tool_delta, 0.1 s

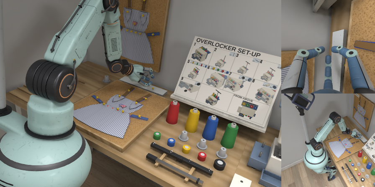R 107 597 1225, 75 50 44, -52 85 -7, 21, tips 0 -19 146, 16 9 146, -16 10 146. Base. Camera 668, 5 49 87, 100 -9 0

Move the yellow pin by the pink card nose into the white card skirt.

R500500502493502517501t500500500i500500500m500500500 B500500500
